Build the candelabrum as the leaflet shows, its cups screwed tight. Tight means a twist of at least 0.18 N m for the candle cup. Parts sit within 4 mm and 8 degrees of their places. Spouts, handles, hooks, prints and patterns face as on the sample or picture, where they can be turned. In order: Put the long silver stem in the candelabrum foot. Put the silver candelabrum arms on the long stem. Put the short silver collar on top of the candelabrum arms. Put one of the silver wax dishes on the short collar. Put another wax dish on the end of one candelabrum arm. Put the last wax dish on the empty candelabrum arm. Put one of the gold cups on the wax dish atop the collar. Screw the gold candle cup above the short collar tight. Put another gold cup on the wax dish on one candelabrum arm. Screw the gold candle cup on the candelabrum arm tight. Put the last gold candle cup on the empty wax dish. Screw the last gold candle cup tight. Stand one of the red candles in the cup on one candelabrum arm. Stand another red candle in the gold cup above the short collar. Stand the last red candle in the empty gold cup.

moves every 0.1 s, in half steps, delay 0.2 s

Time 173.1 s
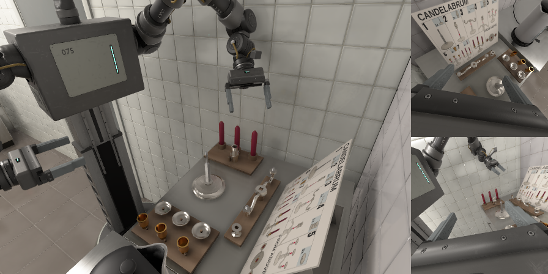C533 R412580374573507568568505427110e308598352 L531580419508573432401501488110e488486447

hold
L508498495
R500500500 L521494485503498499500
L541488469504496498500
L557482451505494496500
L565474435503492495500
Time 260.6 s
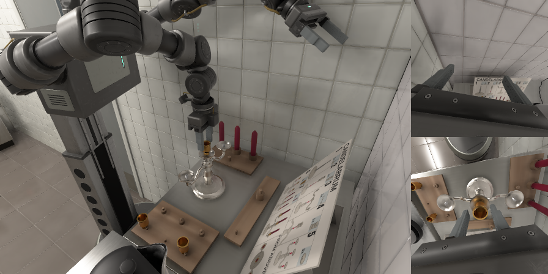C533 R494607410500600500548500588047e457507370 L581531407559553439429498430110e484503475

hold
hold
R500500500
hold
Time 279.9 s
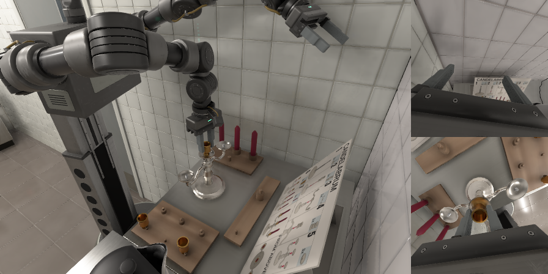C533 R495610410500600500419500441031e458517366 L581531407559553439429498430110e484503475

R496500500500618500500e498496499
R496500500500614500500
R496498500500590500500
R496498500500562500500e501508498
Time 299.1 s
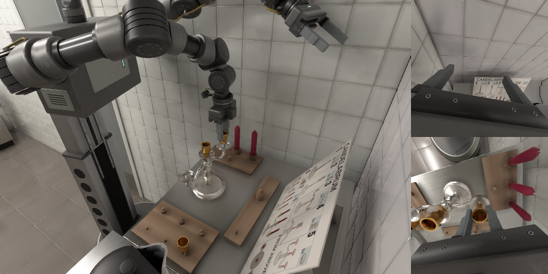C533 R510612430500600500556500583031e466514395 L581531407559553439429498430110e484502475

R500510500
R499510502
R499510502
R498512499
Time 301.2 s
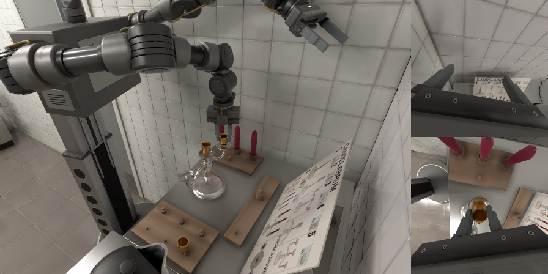C533 R510616430500600500596500471031e467525392 L581531407559553439429498430110e484502475

R498498499500622500500e499498497
R498498499500622500500e501498503
R498498499500620500500e500500500
R498498499500620500500e499500497
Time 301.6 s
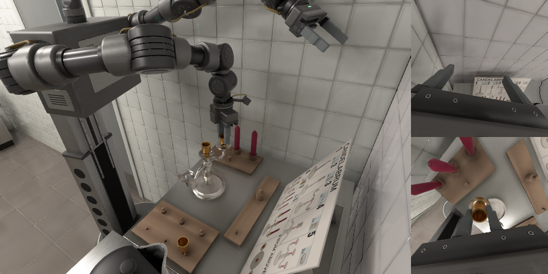C533 R510616430500600500549500413031e467525392 L581531407559553439429498430110e484502475

R498498499500620500500e500500500
R498498499500620500500e500498500
R498498499500620500500e499500497
R497498498500622500500e500498500
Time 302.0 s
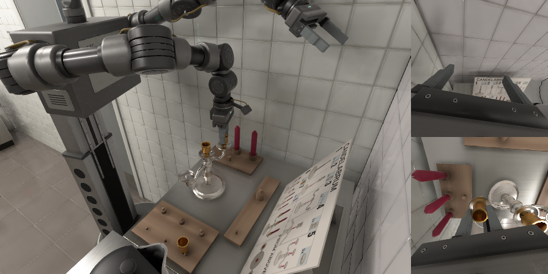C533 R510616430500600500457500410031e467525392 L581531407559553439429498430110e484502475

R498498499500620500500e500500500
R497500501500622500500e500500500
R497498501500622500500e500498500
R497498501500622500500e500498500
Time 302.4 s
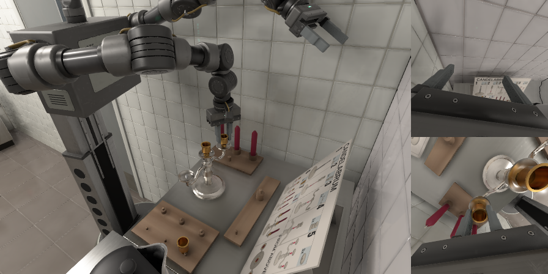C533 R510616430500600500404500473031e467525391 L581531407559553439429498430110e484502475

R497500501500620500500e500500500
R497500501500622500500e500500500
R497498501500622500500e500500500
R497498501500620500500e500500500
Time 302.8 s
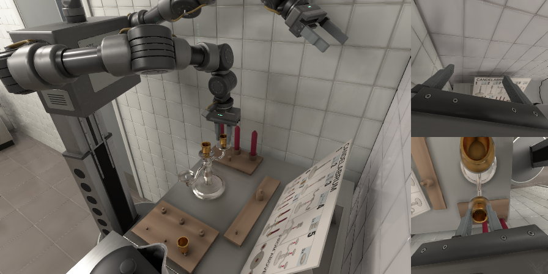C533 R510616430500600500417500555031e467525391 L581531407559553439429498430110e484502475

R497498501500620500500
R497498501500622500500e501512498
R497498501500614500500e500504500
R497498501500574500500
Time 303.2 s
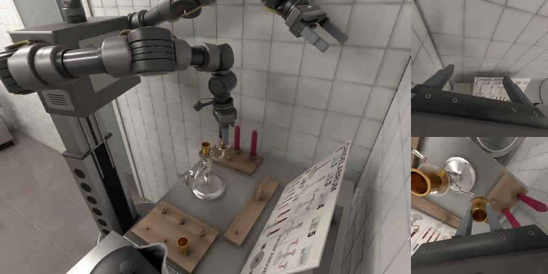C533 R510616430500600500487500599031e468526391 L581531407559553439429498430110e484502475

R497498501500530500500
hold
hold
R498498499500500500511
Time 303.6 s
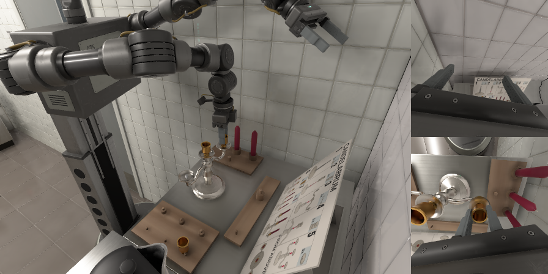C533 R510616430500600500531500595031e468527391 L581531407559553439429498430110e484503475

hold
hold
hold
R500500500500492500500
R502500501500452500500
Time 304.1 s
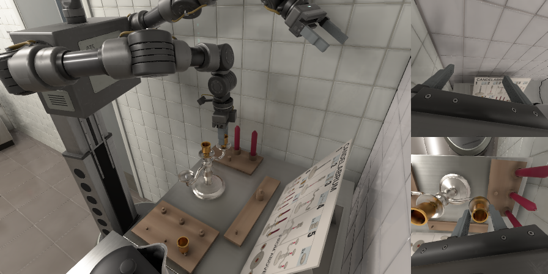C533 R510616430500600500531500595042e467527391 L581531407559553439429498430110e484503475

R502500501500408500500
R500500500500384500500e499470513
R500500500500378500500
R498500499500378500500
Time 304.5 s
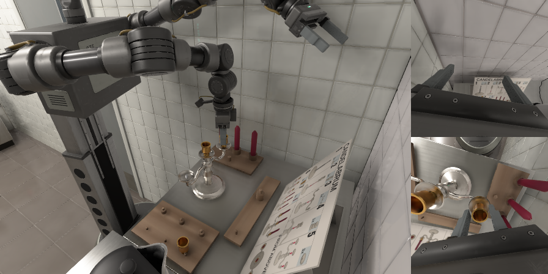C533 R510616430500600500500500600042e467526391 L581531407559553439429498430110e484503475

R499500502500378500500
R500498500500378500500e495464518
R500498500500380500500e496472514
R500498500500380500500
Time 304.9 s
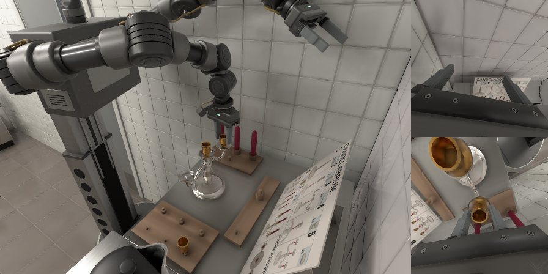C533 R510616430500600500424500565042e467520394 L581531407559553439429498430110e484503475

R499500502500380500500e499496502
R500500500500380500500e500504496
R500500500500380500500e500504496
R501500498501378498500e499498497
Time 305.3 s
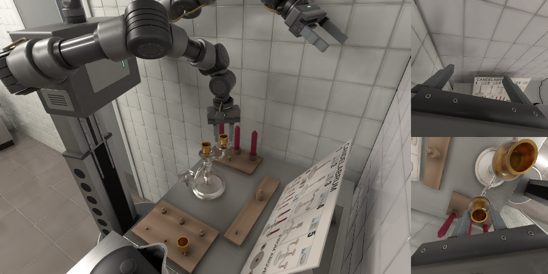C533 R510616430500600500400500495042e466515397 L581531407559553439429498430110e484503475

R500500500501380498500e500498500
R500500500500380500500e499502497
R499498502500378500500e500500500
R500500500500378500500e499496502
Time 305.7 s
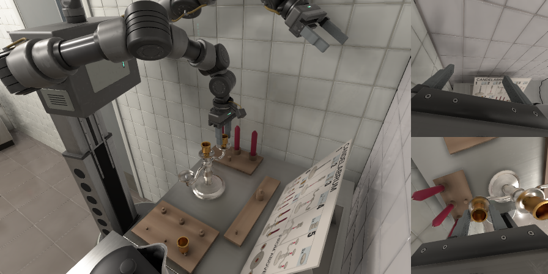C533 R510616430500600500447500415042e466516396 L581531407559553439429498430110e484502475

R500500500500380500500e499496502
R498500499500380500500e500506496
R499498502500378500500e500504496
R500500500500380500500e499496502
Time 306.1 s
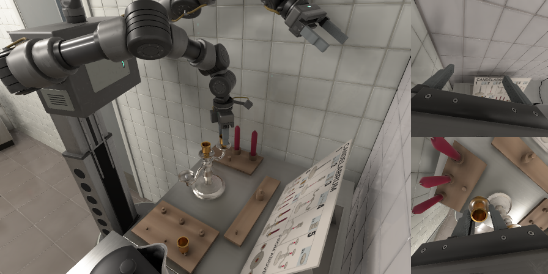C533 R510616430500600500529500404042e466515396 L581531407559553439429498430110e484502475

R500500500500378500500e499496502
R498500499500378500500e499502497
R500500500500378500500e499502497
R500500500500378500500
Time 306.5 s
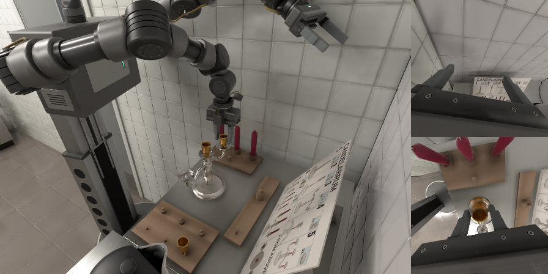C533 R510616430500600500591500459042e466516396 L581531407559553439429498430110e484502475

R500500500500380500500e500494504
R499498502500380500500
R500500500500388500500
R500500500500426500500
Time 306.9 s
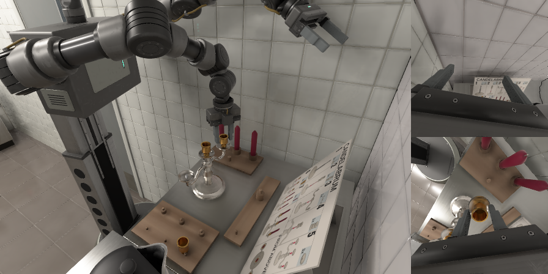C533 R510616430500600500590500543042e466515397 L581531407559553439429498430110e484502475

hold
hold
R498498499
hold
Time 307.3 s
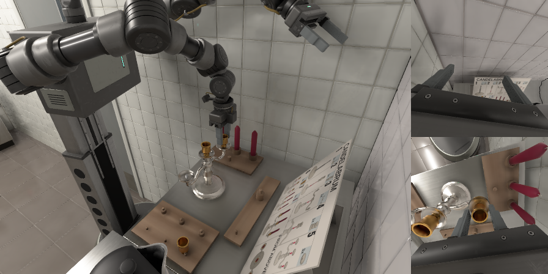C533 R510616430500600500555500583042e466512399 L581531407559553439429498430110e484502475

R500498500500500500500
R500500500500500500460
R500500500500500500460
R500500500500500500460
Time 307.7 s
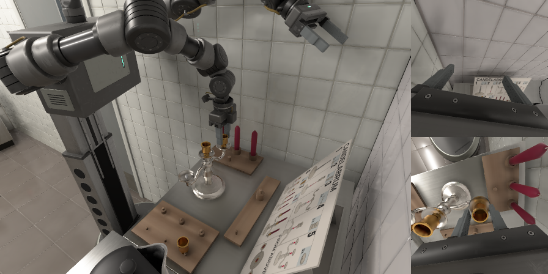C533 R510616430500600500556500583042e466512399 L581531407559553439429498430110e484502475

R500500500500500500465
hold
hold
R498500499500526500500
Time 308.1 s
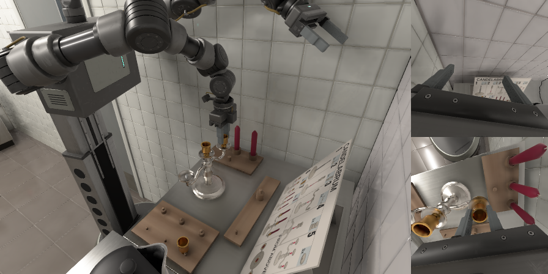C533 R510616430500600500555500583031e466512399 L581531407559553439429498430110e484502475

R498500499500572500500
R498500499500606500500
R498500499500618500500
R498500499500622500500
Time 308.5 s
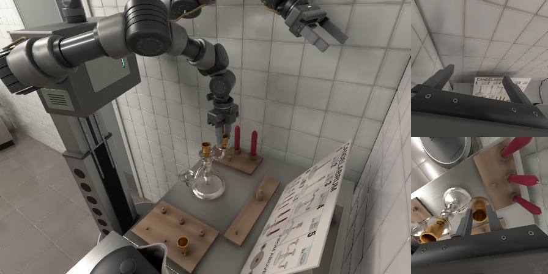C533 R510616430500600500579500562031e466514398 L581531407559553439429498430110e484502475

R498500499500620500500
R498500499500622500500
R498500499500622500500
R498500499500620500500
